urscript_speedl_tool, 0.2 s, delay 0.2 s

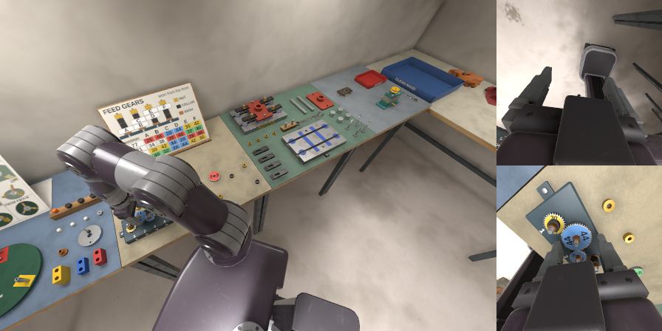R -437 751 297, 0 100 0, -16 0 99, 63. L -480 590 -217, 0 100 0, 30 0 95, 94. Base. Head -72 54. Camera 826, 0 81 58, 100 0 0

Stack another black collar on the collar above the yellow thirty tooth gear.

speedl(in_tool([-0.206, 0.089, -0.050, 0.00, 0.01, 0.00]), a=5) # right
rq_move(102) # right
speedl(in_tool([-0.002, 0.001, -0.001, 0.00, 0.00, 0.00]), a=5) # left
rq_move(0) # left
set_base([0.000, 0.000, 0.00])
set_head([0.00, 0.00])
